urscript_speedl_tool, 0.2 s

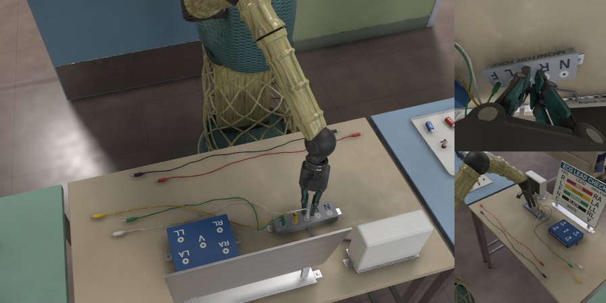R 220 1206 776, -6 96 -29, 97 -2 -26, 11. Camera 1275, -2 77 64, 100 3 0

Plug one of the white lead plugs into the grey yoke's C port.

speedl(in_tool([0.004, 0.001, 0.015, 0.00, 0.00, 0.00]), a=5)
rq_move(255)
